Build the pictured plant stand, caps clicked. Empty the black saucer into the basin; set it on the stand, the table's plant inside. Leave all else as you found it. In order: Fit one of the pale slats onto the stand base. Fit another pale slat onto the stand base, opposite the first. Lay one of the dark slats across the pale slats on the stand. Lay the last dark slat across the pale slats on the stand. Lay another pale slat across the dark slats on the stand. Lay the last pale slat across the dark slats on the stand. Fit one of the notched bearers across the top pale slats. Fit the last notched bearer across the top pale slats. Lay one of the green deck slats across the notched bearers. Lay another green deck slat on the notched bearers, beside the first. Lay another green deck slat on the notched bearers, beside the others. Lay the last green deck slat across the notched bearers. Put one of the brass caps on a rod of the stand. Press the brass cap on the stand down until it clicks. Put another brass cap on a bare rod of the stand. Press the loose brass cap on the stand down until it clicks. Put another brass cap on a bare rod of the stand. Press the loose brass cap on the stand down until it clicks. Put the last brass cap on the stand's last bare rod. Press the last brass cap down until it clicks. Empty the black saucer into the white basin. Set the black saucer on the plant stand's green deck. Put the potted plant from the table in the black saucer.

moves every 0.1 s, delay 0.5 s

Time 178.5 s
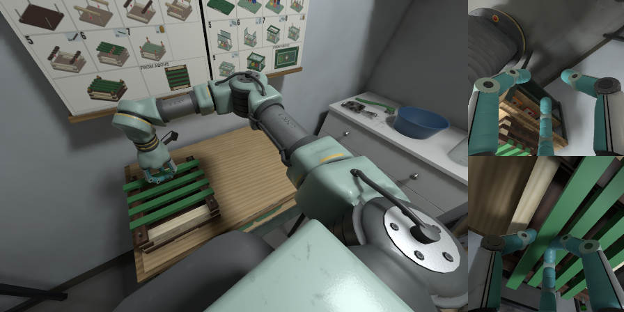C545 R438615339497600506548507412014t500477646i506510641m494510641e509547349 L377604230500600500405501470049t500533647i528483646m472484647e371550159 E466546

R501499502494501496500
R501500503487501492500
R501500505481500489500
R500500504480500489500
R500501503486500493500
R501503501
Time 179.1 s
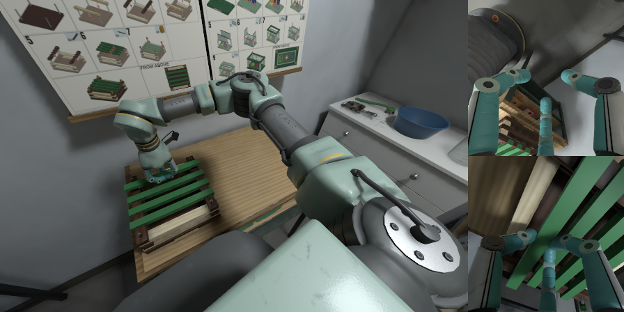C545 R439615339497600506548507412014t500477646i506510641m494510641e509547349 L377604230500600500405500470049t500533647i528483646m472484647e371550159 E466546

R501503501
R501502501
R501502501501500501500
R501502500504500502500
R503503499510500505500
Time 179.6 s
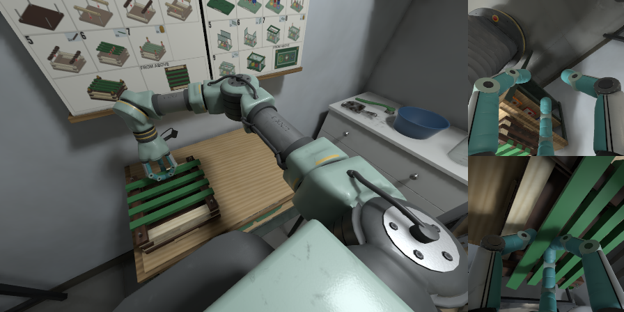C545 R439616340510598484546481413014t500477646i506510641m494510641e503549347 L377604230500600500405500470049t500533647i528483646m472484647e371550159 E466546

R503502497517500509500
R504502496519500510500
R503502496517500509500
R501502496510500506500
R499501497
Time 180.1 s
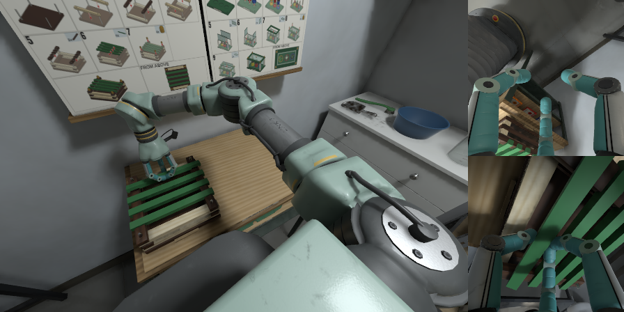C545 R439617341510598483546481414015t500478646i506510641m494510641e503550347 L377604230500600500405500470049t500533647i528483646m472484647e371550159 E466546

R498500497
R498500497
R499501498
R501501499500500500500
R502501500
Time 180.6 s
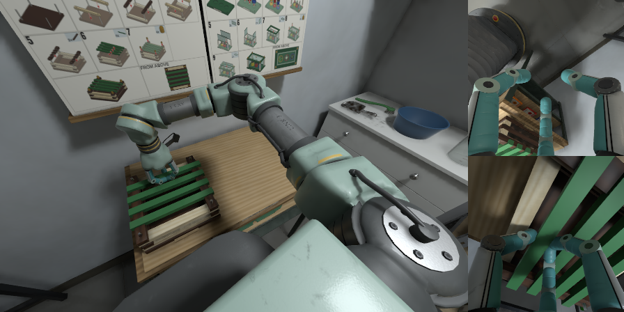C545 R439619340499600506547506412015t500478646i506510641m494510641e508549349 L377604230500600500405500470049t500533647i528483646m472484647e371550160 E466546

R503501500
hold
hold
hold
Rt500510496i495494496m505494496
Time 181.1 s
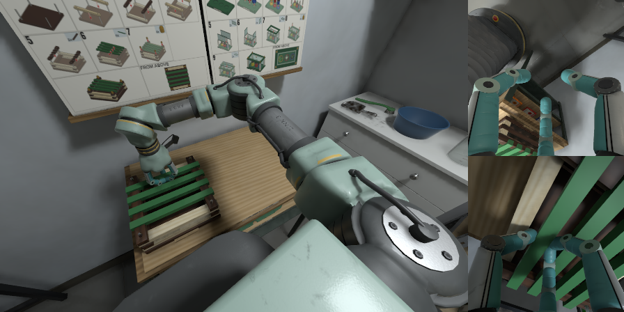C545 R438619339498600507547507412015t500478646i506510641m494510641e508549349 L377604230500600500405500470049t500533647i528483646m472484647e371550159 E466546

Rt500501500i499500500m501500500
Rt500498500i501501500m499501500
Rt500497500i502501500m498501500
Rt500497500i503501500m497502500
Rt500497499i504502500m496502500
Rt500498500m496502501
Rt500501500i504502501m496502501
Rm496502501
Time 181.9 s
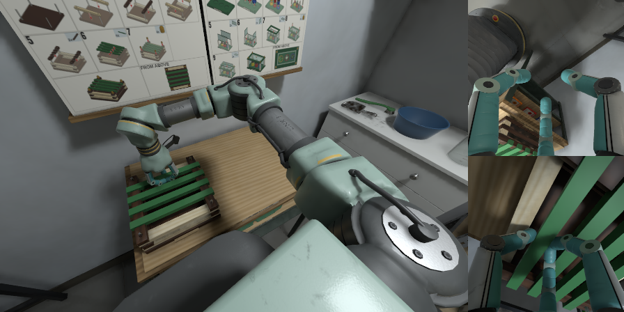C545 R438620340498600507547507412017t500476646i507511642m493511642e508550349 L377604230500600500405500470049t500533647i528483646m472484647e371550160 E466546

Ri503502501
R502497499m497503502
R502494499m497503502
R502488499i502502501
R502482500i500501501
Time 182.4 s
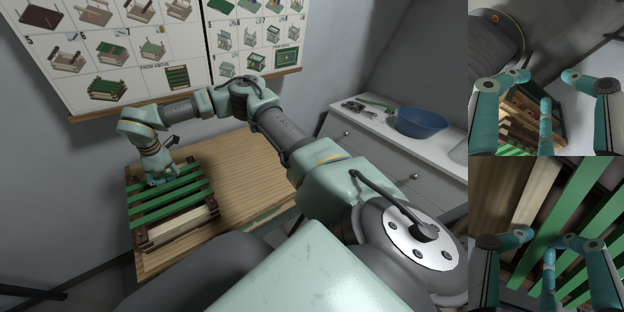C545 R438620340498600507547507412022t500473646i510512641m491512641e508550349 L377604230500600500405500470049t500533647i528483646m472484647e371550159 E466546

R504477500i499500500m501499500
R510477501t500499500i504500502m496500501
R524482503i508500502m493500502
R542489506499500500500t500498500i510500503m491500503
R558497508m492500503
R567500509i505501502
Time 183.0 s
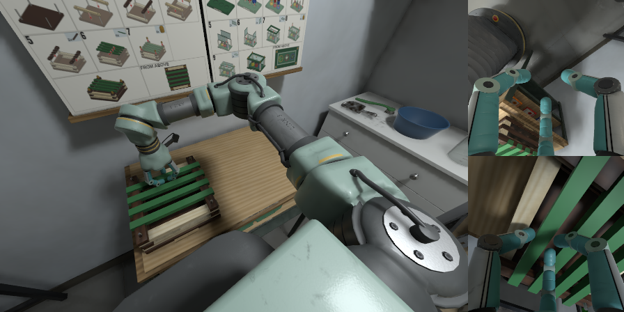C545 R438617339498600507547507412027t500474646i513514642m487514643e509548349 L377604230500600500405500470049t500533647i528483646m472484647e371550159 E466546

R571502509499500499500
R571502508i502500501
R570503508498500499500m499500500
R570503508
R570505508
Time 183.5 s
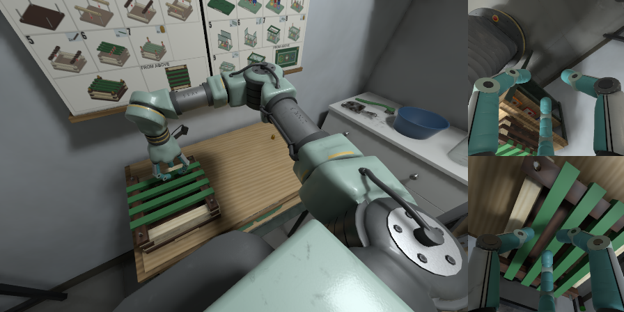C545 R450611341498600506547507412036t500472646i521513645m479514646e520543352 L377604230501600500405501470049t500533647i528483646m472484647e372550160 E466546

R570507508499500499500
R570510508
R569512509499500499500
R569512508499500499500
R568513508498500499500
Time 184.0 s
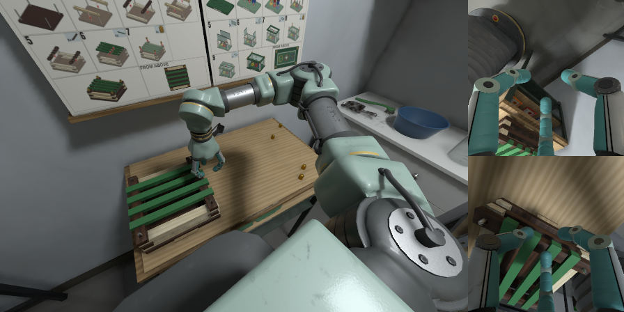C545 R478612345498600505547505412039t500472646i524514646m476514646e548544355 L377604230500600500405501470049t500533647i528483646m472484647e371550159 E466546

R568513508
R568513508
R569513508
R569513508499500499500
R569513508
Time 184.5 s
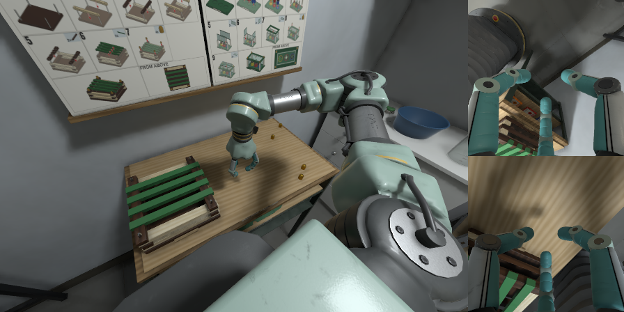C545 R507616349499600503547504412039t500472646i524514646m476514646e577547348 L377604230500600500405500470049t500533647i528483646m472484647e371550159 E466546

R568513508499500499500
R567513508
R566512508499500499500
R557512506e522506466
R541513504e514506478
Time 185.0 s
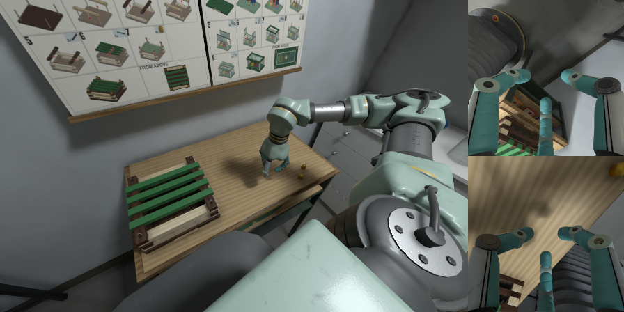C545 R535622352499600502548502412039t500472646i524514646m476514646e602552331 L377604230500600500405500470049t500533647i528483646m472484647e371550160 E466546

R524511503
R511507501
R504502500
hold
hold
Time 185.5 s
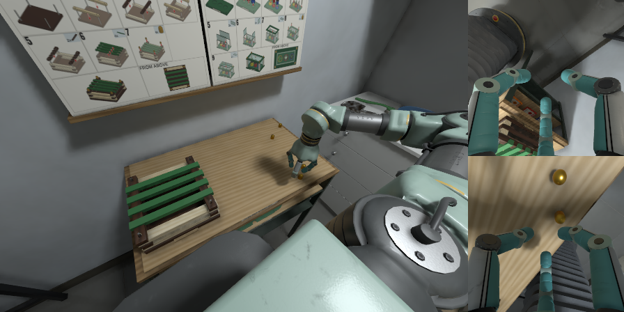C545 R563628356500600500547500412039t500472646i524514646m476514646e617555314 L376604230500600500405500470049t500533647i528483646m472484647e370549160 E466546

hold
hold
R499499499
R498499498
hold
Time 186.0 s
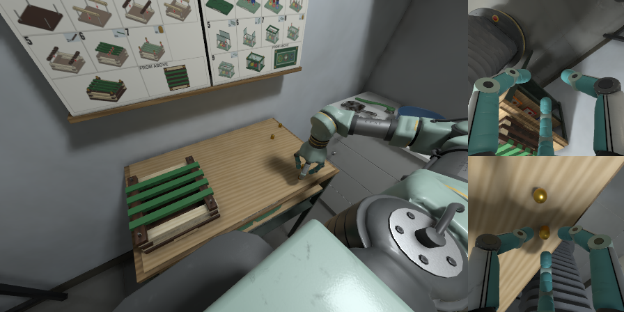C545 R569631357500600500548500412039t500472646i524514646m476514646e619556311 L376604230500600500405500470049t500533647i528483646m472484647e370549160 E466546

hold
R500498499
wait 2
R500506499t500504500i497498500m503498500
R500514500
R500520500i497498500
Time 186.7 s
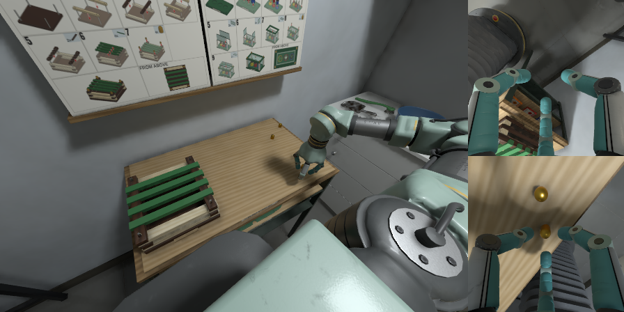C545 R568631357500600500548500412039t500472646i524514646m476514646e619556311 L376604230500600500405500470049t500533647i528483646m472484647e370549160 E466546

R500519500t500504499i493496498m506497498
R500513499t500501500i499500500m501500500
Rt500504499i495497498m505497498
Rt500499501i502501501m498501501
Ri502501501
hold
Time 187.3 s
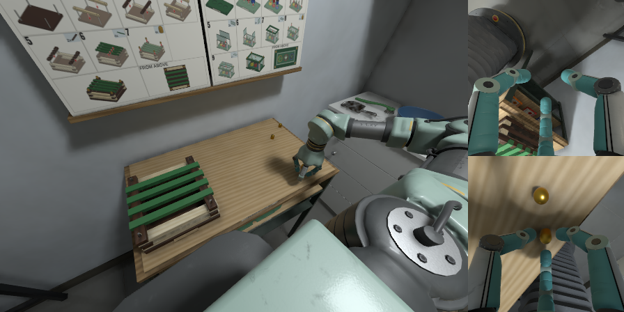C545 R568636357500600500548500412032t500476646i521512646m479512646e618556312 L376604230500600500405500470049t500533647i528483646m472484647e370549160 E466546

hold
Rt500508500i496498500m507496500
Rt500510500m509495500
Rt500505500m504498500
Rt500504500i496497500m505497500
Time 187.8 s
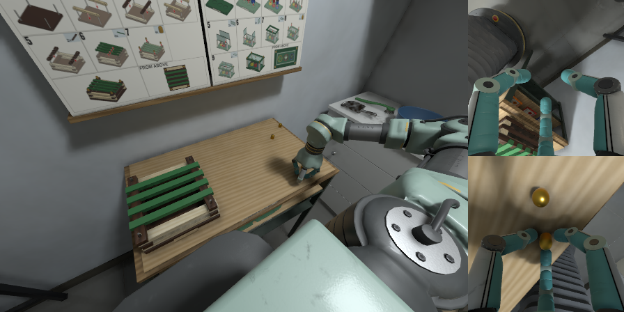C545 R568639357500600500548500412030t500477647i520511646m480511646e618556313 L376604230500600500405500470049t500533647i528483646m472484647e370549160 E466546

Rt500501500i496498500m500499500
Rt500501500i496498500
Rt500506497i493496496m508495496
Rt500512494i486492492m516491491
R499494499t500510495i489493493m514493492
R498484499i491494495m512494494
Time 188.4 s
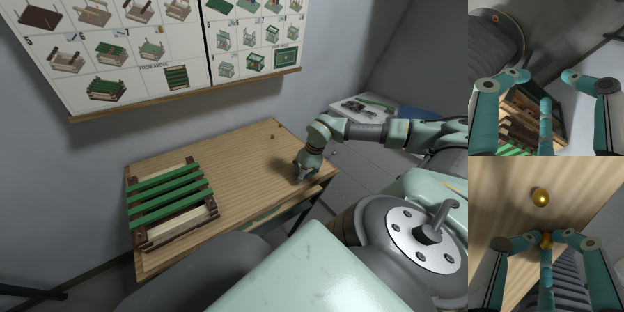C545 R568639357500600500548500412017t500484647i515509647m486508647e618556313 L376604230500600500405500470049t500533647i528483646m472484647e370549160 E466546

R487476498m511494494
R469473495
R451475493i489495494
R440478492m512493494
R436480491i489494494m512493493
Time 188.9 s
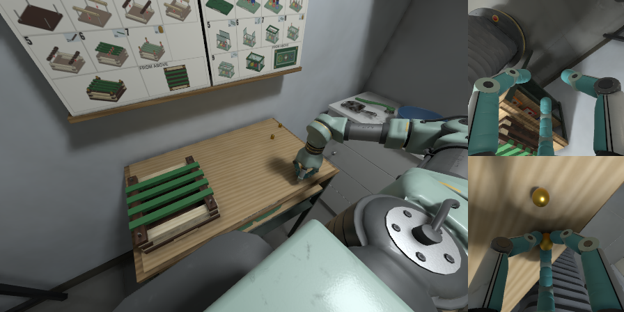C545 R568638357500600500547500412013t500486646i513507646m487507646e618556313 L376604230500600500405500470049t500533647i528483646m472484647e370549160 E466546

R434482491t500510495
R434482490500500501500i488494493m513492492e456488544 Le499500501
R435483490e451486543
R435482491i487493493m514492492
R435482491t500511494i487493492m515492491
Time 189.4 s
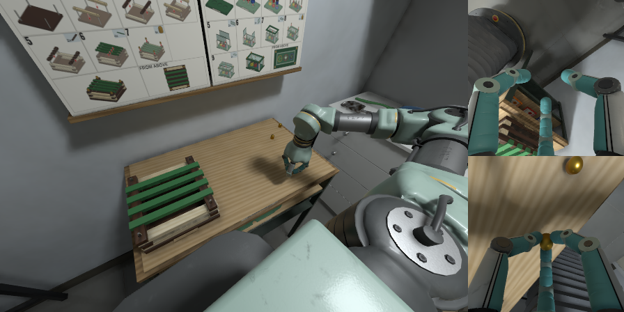C545 R552628355500600500548500412013t500486646i513508646m487507646e613554320 L376604230500600500405500470049t500533647i528483646m472484647e370549160 E466546

R435482491t500512494i486492492
R435483491m516491491
R435483491t500512494i485492491m517490490
R435483491m517490489
R435483490t500513493i484491490
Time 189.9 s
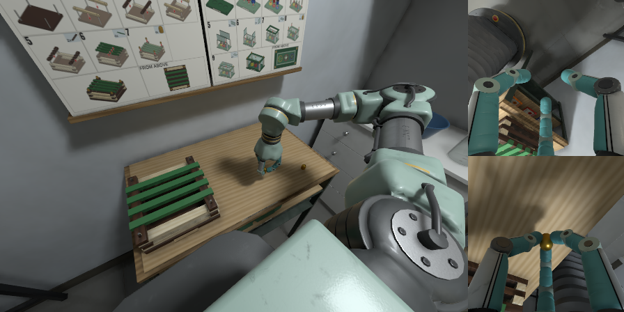C545 R524622351500600500548500412013t500486646i513507646m487507646e595550338 L377604230500600500405500470049t500533647i528483646m472484647e370550160 E466546

R435485491e432488514
R434487491e431490510
R434490491
R434493491m518489488
R434495491
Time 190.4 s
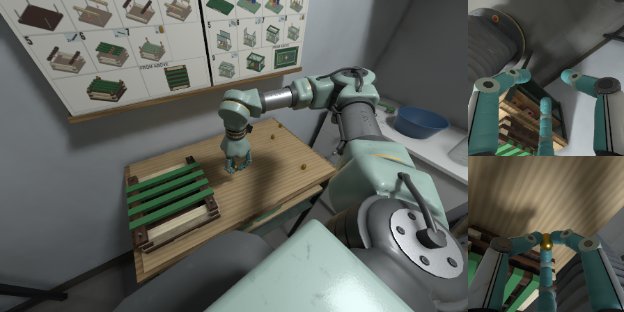C545 R497615348500600500547500412013t500486646i513507646m488507646e569546350 L377604230500600500405500470049t500533647i528483646m472484647e371550159 E466546

R434496491
R434496491t500514493i483491490
R434496491
R434496491
R434496491
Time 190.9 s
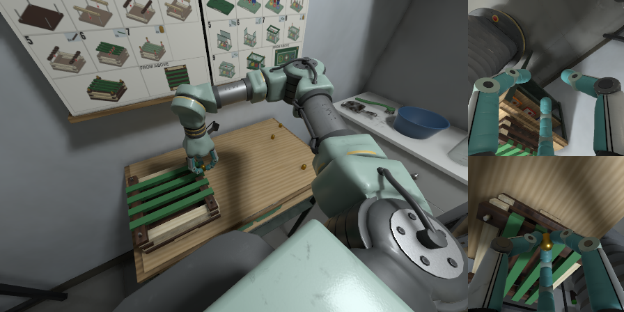C545 R469611344500600500547500412013t500486646i513507646m488507646e541542355 L377604230500600500405500470049t500533647i528483646m472484647e371550159 E466546

R434497491
R435497491
R437497492
R447498493
R462502495
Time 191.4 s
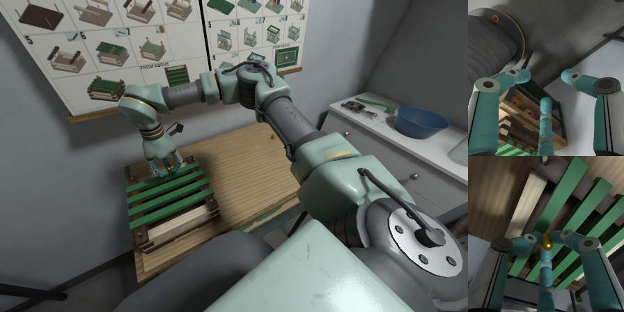C545 R441610341500600500547500412012t500486646i513507646m488507646e513542350 L377604230500600500405500470049t500533647i528483646m472484647e371550159 E466546

R479505497
hold
hold
R502499500
hold
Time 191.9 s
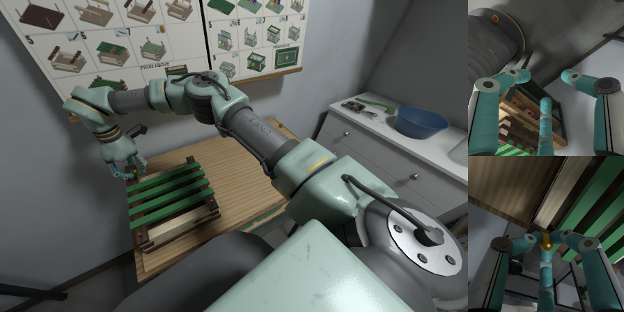C545 R414609338501600500548499412012t500486646i513507646m488507646e487543336 L377604230500600500405500470049t500533647i528483646m472484647e372550160 E466546

Rt500513493i483492490
hold
hold
R503498500
R504498500
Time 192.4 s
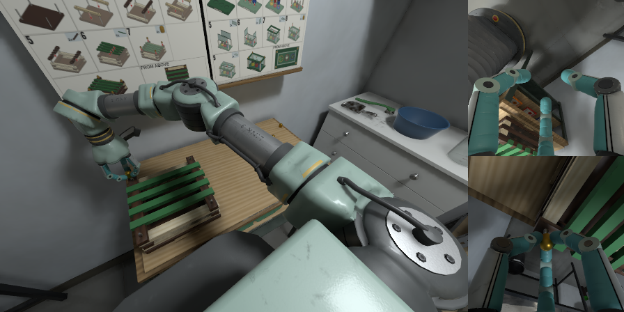C545 R410611337500600500548500412012t500486646i513507646m488507646e481545332 L377604230500600500405500470049t500533647i528483646m472484647e371550160 E466546

hold
hold
hold
R502499500
R502501499
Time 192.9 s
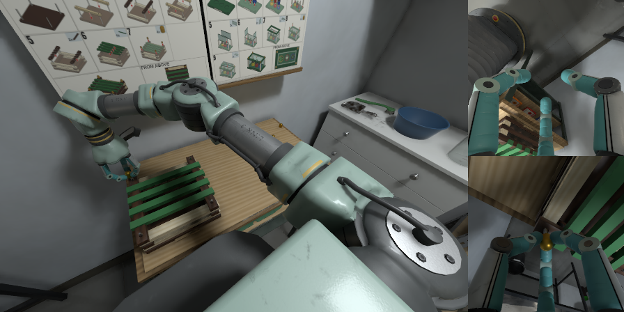C545 R410611337500600500548500412013t500486646i513507646m488507646e481545332 L377604230500600500405501470049t500533647i528483646m472484647e372550160 E466546

R502503499
R502505499
R502506500
R501506500
R501506499
R502505499
R502505499
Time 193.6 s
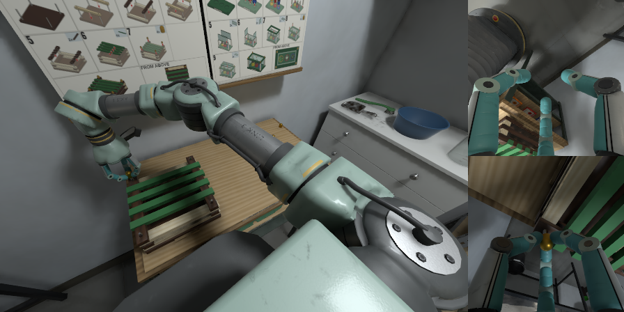C545 R411611337500600500548500412013t500486646i513507646m488507646e481545332 L377604230500600500405500470049t500533647i528483646m472484647e372550160 E466546

R503506499
R502506499
hold
hold
hold
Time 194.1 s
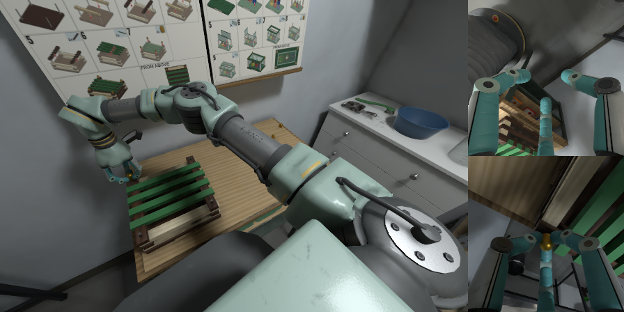C545 R410614337500600500548500412012t500486646i513507646m488507646e481547332 L377604230500600500405500470049t500533647i528483646m472484647e372550160 E466546

Rt500511495i487493493m515492492
Rt500504498i496498498m505497497
Rt500499500i501500500m499500500
Rt500498500i502501500m498501500
Rt500497500i503502500m498502500
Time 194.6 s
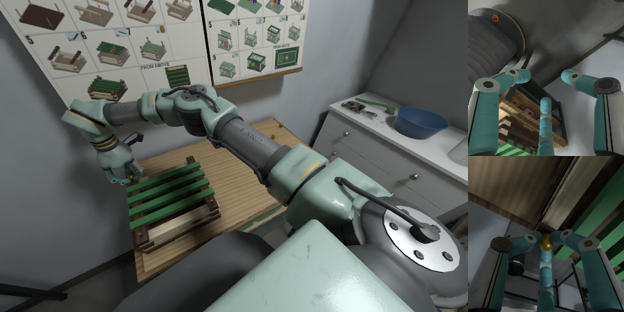C545 R410616337500600500548500412012t500486646i513507645m488507646e481548332 L377604230500600500405500470049t500533647i528483646m472484647e372550160 E466546

Rt500496500i503502500m497502500
Rt500495500i504503500m496503500
R502499500i503502501
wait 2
R502498500
R502496499
R502493499
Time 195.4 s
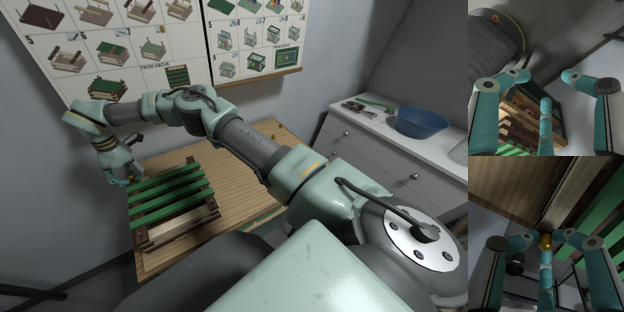C545 R410616337500600500548500412023t500481646i517509646m484509646e481548332 L377604230500600500405500470049t500533647i528483646m472484647e372550160 E466546

R502489499
R502487499
R502489499
hold
R502497500
hold
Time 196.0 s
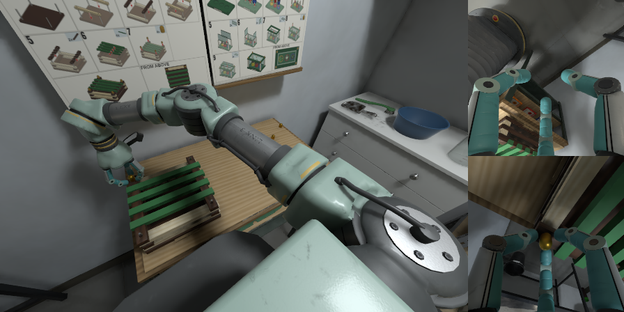C545 R410616337500600500548500412027t500478646i519511647m481510646e481548332 L377604230500600500405500470049t500533647i528483646m472484647e372550160 E466546

hold
R502493500t500504500i496498500m504498500
R502488500
R502487500t500504500i496498500
R502491500t500504500i495497500m504498500
Rt500504500m504498500
Rt500504500i495497500
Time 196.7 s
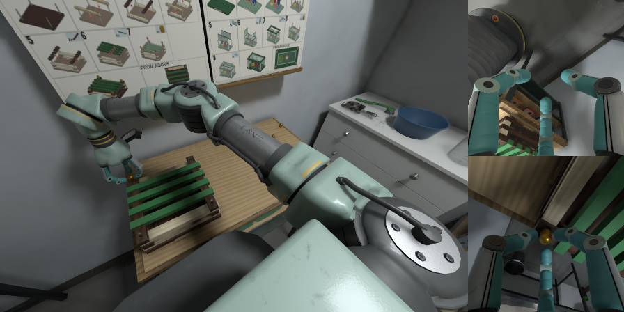C545 R410613337500600500548500412027t500478646i519511647m481510646e481546332 L377604230500600500405500470049t500533647i528483646m472484647e372550160 E466546

Rt500504500i495497500m504498500
R502500499t500504500i495497500m504498500
R502502499t500504500i495497499m504498500
R502505499t500504500i495497499m504497500
R502508499t500504500i496497500m504497500
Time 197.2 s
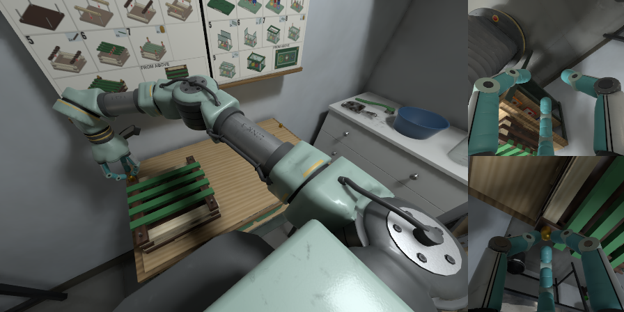C545 R410609338500600500547500412015t500484646i513508647m486508646e481544332 L377604230500600500405500470049t500533647i528483646m472484647e371550160 E466546

R502510500t500504500i497498500m504497500
R502513500i499499500m503499500
R502517500t500504498i494497497m506497497
Rt500505497
R501517501t500507496i491496495m509496495
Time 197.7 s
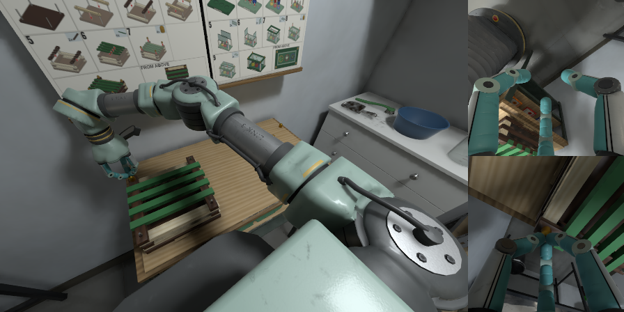C545 R410610338500600500548500412002t500490646i507504646m492505647e481544332 L377604230500600500405500470049t500533647i528483646m472484647e372550160 E466546

hold
hold
Rt500508496i489496495m510496495
Rt500509496i488495495m511495495
R502513501t500506497i490496496m509496496
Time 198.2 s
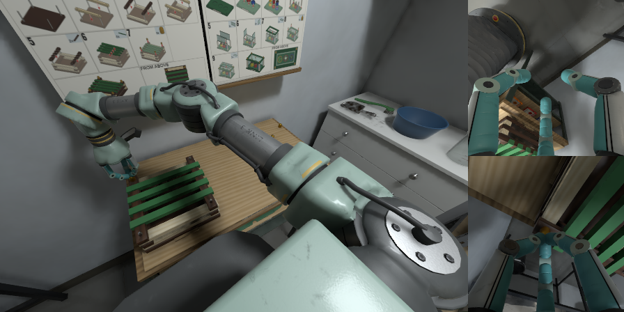C545 R410611338499600500547501412000t500491647i507502646m492503647e480546333 L377604230500600501405500470049t500533647i528483646m472484647e370550161 E466546

R502508501t500498498i499502499m501501498
R503500501t500488500i510508501m491507500
R505491501t500487500i513510501m487509501
R518484503500502500500t500488501i515511502m486510502
R539482506501505500500i509505501m492505501
R559489509501507500500i503502500m497502500
R569497512500508500500
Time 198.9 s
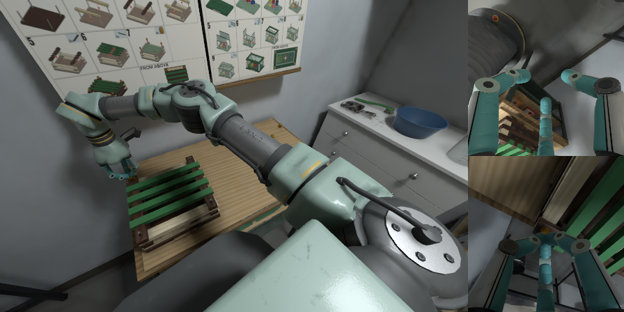C545 R409612338499600500547501412000t500491647i507502646m492503646e480546333 L376604231500600500405500470049t500533647i528483646m472484647e370550161 E466546

R572502513499508500500
R571504513499508500500
R570504513500508500500
R570503513500508499500e566506520
R571503512500509499500e564505515
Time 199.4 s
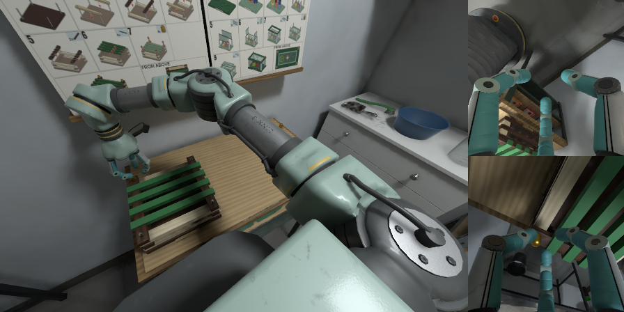C545 R420608339500600501544501410031t500477647i521512647m479512647e491541339 L378604230500600500405501470049t500533647i528483646m472484647e372550160 E466546

R571503512499509499500e566506511
R571504513500509500500
R571504514500508500500
R571505514500508500500
R570506513499508499500
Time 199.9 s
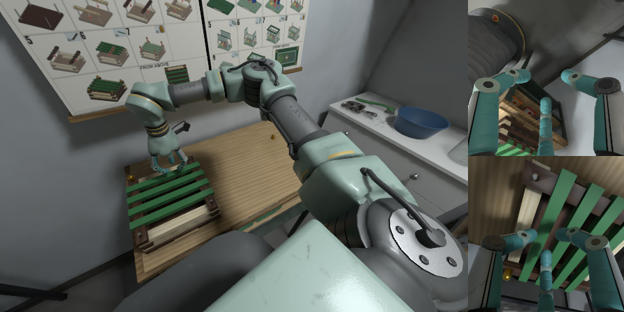C545 R449609345500600501533501406031t500477647i520512646m479512647e519542352 L377604230500600500405501470049t500533647i528483646m472484647e371550159 E466546

R570508513500508499500
R570509513500508499500
R570510513500508500500
R569511513500508500500
R569512513500508500500
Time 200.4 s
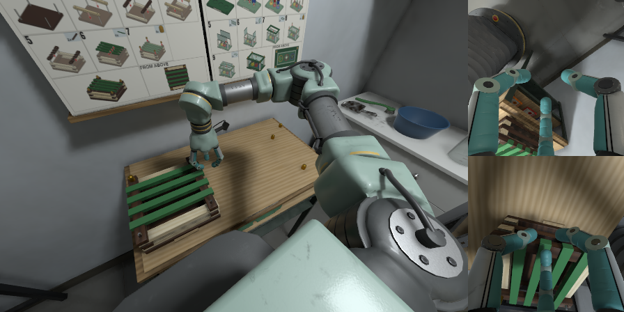C545 R478611351500600501521501402031t500477647i520512646m479512647e548544355 L377604230500600500405500470049t500533647i528483646m472484647e371550159 E466546

R569512512500508499500
R570511512500509499500
R570511513500509499500
R570511513500509500500
R569511513500508500500
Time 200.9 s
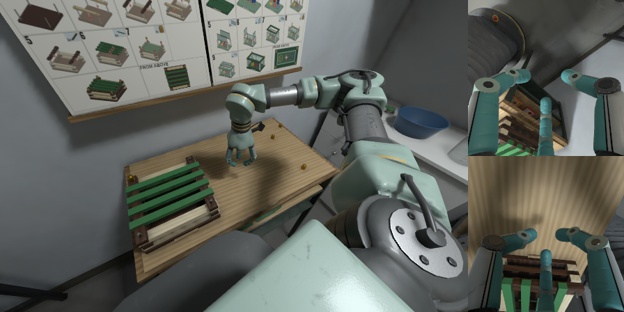C545 R507615357500600501509501400031t500477647i520512646m479512647e576547348 L377604230500600500405500470049t500533647i528483646m472484647e371550159 E466546

R569511512500508500500
R569511513500508499500
R568511513500508499500
R567511512500508499500
R557511510501507500500
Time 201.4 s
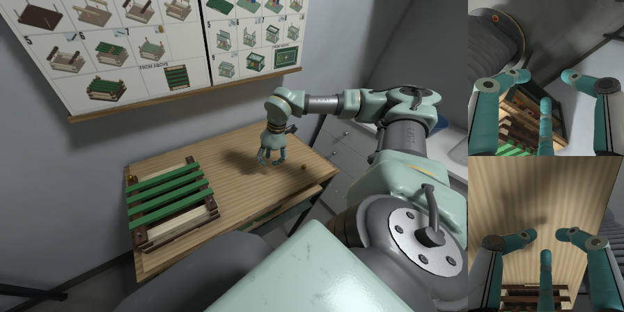C545 R535621362500600500496500400031t500477647i520512646m479512647e599551334 L377604230500600500405500470049t500533647i528483646m472484647e371550159 E466546

R542512507501505500500
R525510504
R512506501500502499500
R504502500
hold
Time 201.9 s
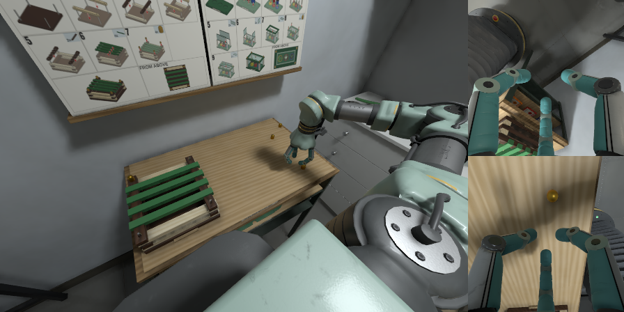C545 R564626368500600500485500401031t500477647i520512646m479512647e613554320 L376604230500600500405500470049t500533647i528483646m472484647e370550160 E466546

hold
hold
hold
hold
R499498499
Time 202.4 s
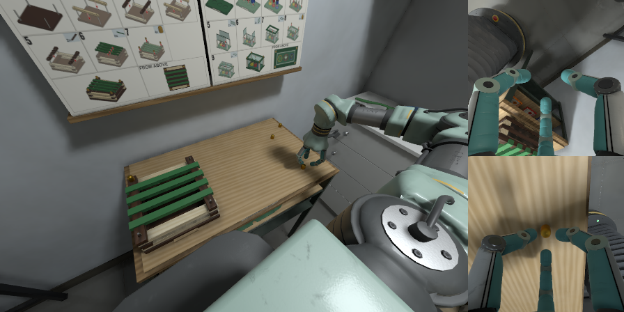C545 R575630370501600500480500402031t500477647i520512646m479512647e616554315 L376604230500600500405500470049t500533647i528483646m472484647e370550160 E466546

R498498499
hold
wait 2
R500505498500499501500
R500511498
R500516498
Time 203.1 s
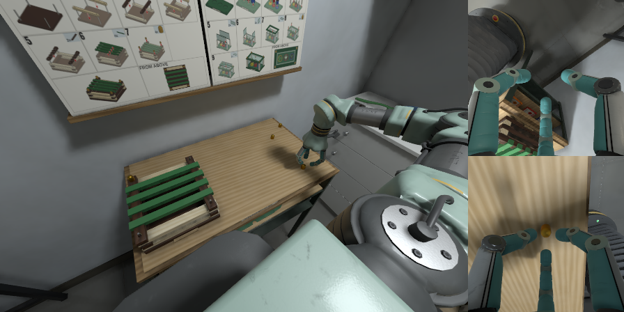C545 R575630370501600500480500402031t500477647i520512646m479512647e616554316 L376604230500600500405500470049t500533647i528483646m472484647e370550160 E466546

R499517499
R499516499
R500514499
R500509499
hold
hold
